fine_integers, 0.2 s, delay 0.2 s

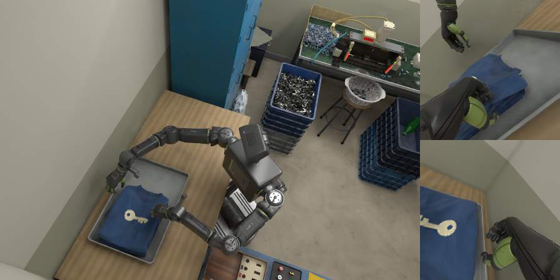R 682 -307 975, 3 5 -100, 98 19 4, 32, tips 15 23 124, 21 71 125, 4 70 125, -12 71 121, -28 73 109. L 534 -88 894, 3 -3 -100, -54 84 -4, 30, tips 15 -24 124, 21 -70 126, 4 -70 125, -13 -70 122, -28 -72 109. Base. Camera 705 406 2490, -35 -41 -84, -84 54 9
68161,-30727,97539,-19896,-24217,-969,3228,1473,2319,12415,2100,7052,12520,394,7041,12530,-1217,7053,12122,-2767,7303,10908,53355,-8785,89397,-8808,29958,-561,3015,1500,-2443,12400,2089,-6964,12564,381,-6953,12529,-1277,-6990,12163,-2781,-7173,10945,0,0,0

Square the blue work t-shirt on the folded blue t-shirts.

68154,-30765,97540,-19899,-24220,-963,3220,1452,2290,12418,2097,7091,12530,392,7034,12533,-1220,7046,12125,-2763,7286,10908,53376,-8589,92164,-9946,29727,-30,3016,1496,-2455,12400,2099,-6980,12524,379,-6944,12531,-1274,-7007,12168,-2761,-7124,10926,-11,-5,3
